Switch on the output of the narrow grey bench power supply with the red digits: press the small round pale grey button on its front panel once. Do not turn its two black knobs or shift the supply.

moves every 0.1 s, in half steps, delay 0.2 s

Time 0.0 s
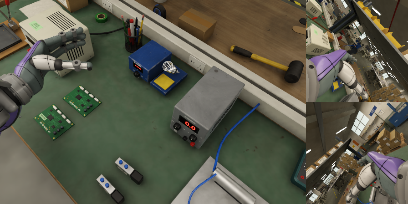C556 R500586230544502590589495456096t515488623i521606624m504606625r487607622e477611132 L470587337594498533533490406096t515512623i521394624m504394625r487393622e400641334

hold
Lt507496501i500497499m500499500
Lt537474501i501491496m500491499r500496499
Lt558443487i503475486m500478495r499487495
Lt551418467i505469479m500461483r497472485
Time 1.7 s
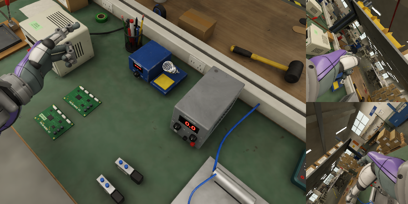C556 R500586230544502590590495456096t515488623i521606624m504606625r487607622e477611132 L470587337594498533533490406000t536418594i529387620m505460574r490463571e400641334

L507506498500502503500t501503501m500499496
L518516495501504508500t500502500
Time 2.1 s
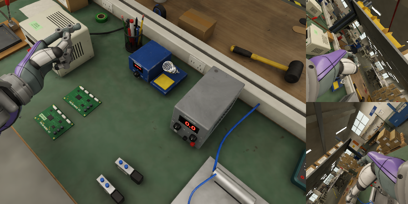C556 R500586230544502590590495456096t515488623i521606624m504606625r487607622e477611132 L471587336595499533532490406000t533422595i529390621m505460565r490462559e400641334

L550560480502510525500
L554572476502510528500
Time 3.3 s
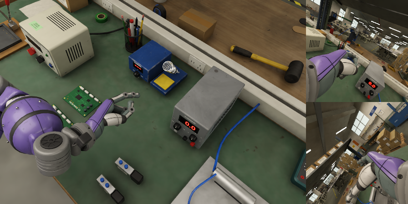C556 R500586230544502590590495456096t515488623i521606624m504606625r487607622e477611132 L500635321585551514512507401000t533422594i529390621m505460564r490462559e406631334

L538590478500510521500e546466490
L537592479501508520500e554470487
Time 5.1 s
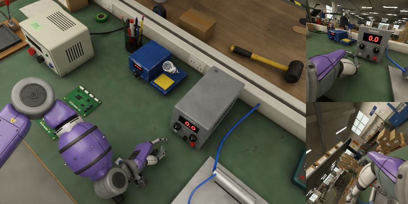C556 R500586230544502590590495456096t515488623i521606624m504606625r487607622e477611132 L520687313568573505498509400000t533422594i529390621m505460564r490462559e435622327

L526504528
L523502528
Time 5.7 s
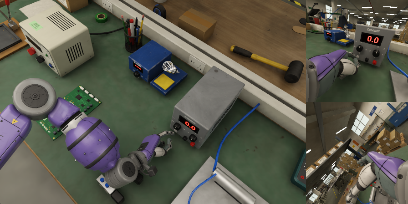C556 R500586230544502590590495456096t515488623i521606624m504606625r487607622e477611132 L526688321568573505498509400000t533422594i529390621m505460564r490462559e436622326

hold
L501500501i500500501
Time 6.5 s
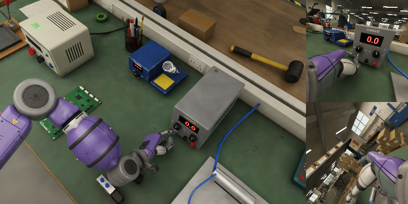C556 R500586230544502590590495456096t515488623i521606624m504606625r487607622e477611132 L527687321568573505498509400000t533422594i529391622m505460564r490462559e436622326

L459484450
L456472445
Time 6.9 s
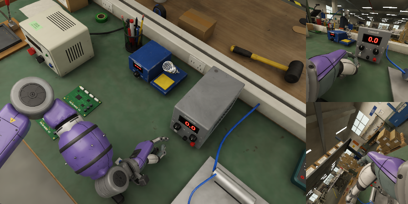C556 R500586230544502590590495456096t515488623i521606624m504606625r487607622e477611132 L519685312568573505498509400000t533422594i529390621m505460564r490462559e435622327

L472444465
L482450476i500501500
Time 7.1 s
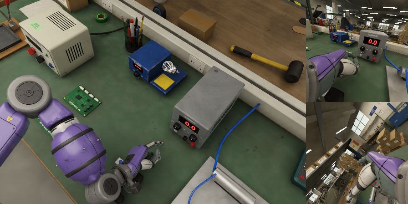C556 R500586230544502590590495456096t515488623i521606624m504606625r487607622e477611132 L515680307568573505498509400000t533422594i529390621m505460564r490462559e434621327

L489460485
L494472492
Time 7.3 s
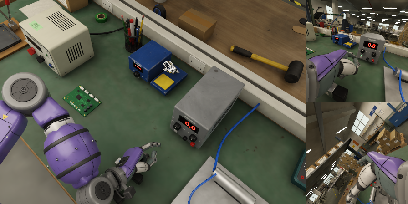C556 R500586230544502590590495456096t515488623i521606624m504606625r487607622e477611132 L512674303568573505498509400000t533422594i529390621m505460564r490462559e432619327

L497486497
L500494500
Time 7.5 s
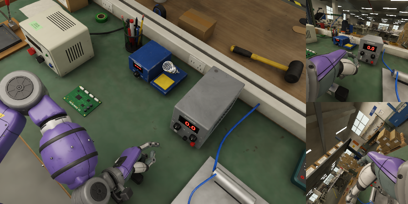C556 R500586230544502590590495456096t515488623i521606624m504606625r487607622e477611132 L511670302568573505498509400000t533422594i529391621m505460564r490462559e431617327

hold
hold
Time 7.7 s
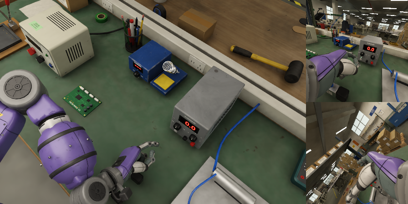C556 R500586230544502590590495456096t515488623i521606624m504606625r487607622e477611132 L511669302568573505498509400000t533422594i529391621m505460564r490462559e431617327

hold
Lt499508510i498500501m500501505r500500501
Lt496531526i496501502m500498526r500505514
Lt491559531i494504503m499470554r499488548
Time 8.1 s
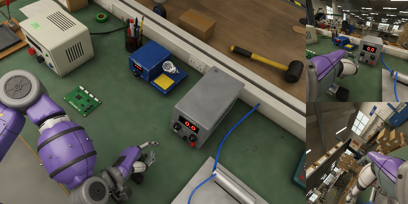C556 R500586230544502590590495456096t515488623i521606624m504606625r487607622e477611132 L511669302568573505498509400000t533422595i529391621m505460564r490462559e431617327

Lt487572520i494504502m499447553r498456561
Lt486559506m499438534r498430546
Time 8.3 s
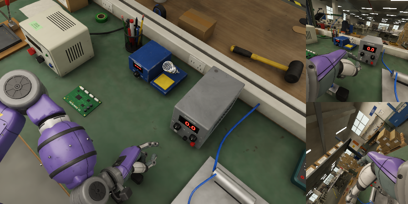C556 R500586230544502590590495456096t515488623i521606624m504606625r487607622e477611132 L511669302568573505498509400000t531439612i526390622m505461580r490466567e431617327

Lt490538497m499458509r499446518
Lm500479500
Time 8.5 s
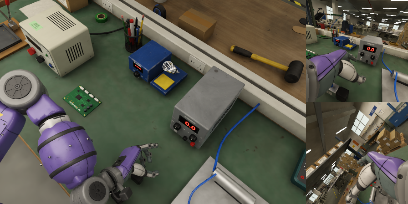C556 R500586230544502590590495456096t515488623i521606624m504606625r487607622e477611132 L511669302568573505498509400061t523485627i522394624m504425622r489441616e431617327

Lr500487498
Lt499503499
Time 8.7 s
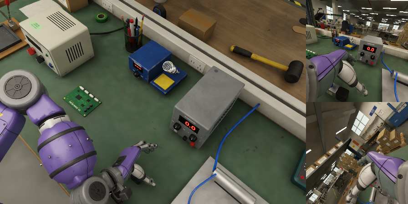C556 R500586230544502590590495456096t515488623i521606624m504606625r487607622e477611132 L511669302568573505498509400096t516508624i521394624m504398626r488403624e431617327

hold
hold
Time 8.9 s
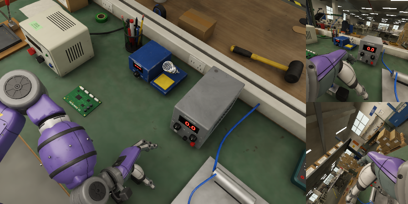C556 R500586230544502590590495456096t515488623i521606624m504606625r487607622e477611132 L511669302568573505498509400096t516512623i521394624m504394625r488397623e431617327

hold
hold
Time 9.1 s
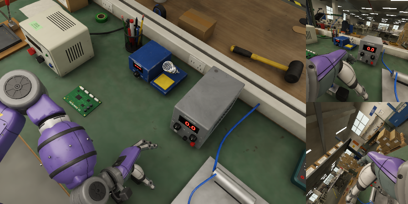C556 R500586230544502590590495456096t515488623i521606624m504606625r487607622e477611132 L511669302568573505498509400096t515512623i521394624m504394625r488393622e431617327

hold
hold
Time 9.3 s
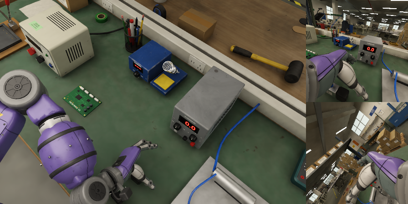C556 R500586230544502590590495456096t515488623i521606624m504606625r487607622e477611132 L511669302568573505498509400096t515512623i521394624m504394625r488393622e431617327

hold
hold
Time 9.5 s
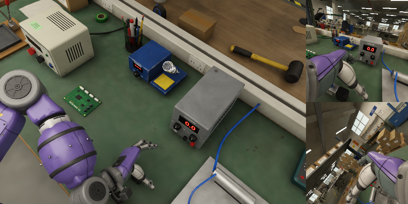C556 R500586230544502590590495456096t515488623i521606624m504606625r487607622e477611132 L511669302568573505498509400096t515512623i521394624m504394625r488393622e431617327

hold
hold
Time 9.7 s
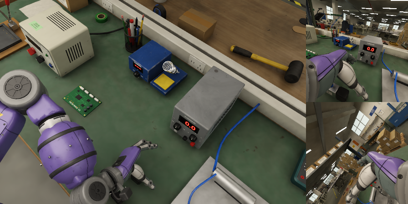C556 R500586230544502590590495456096t515488623i521606624m504606625r487607622e477611132 L511669302568573505498509400096t515512623i521394624m504394625r488393622e431617327

done
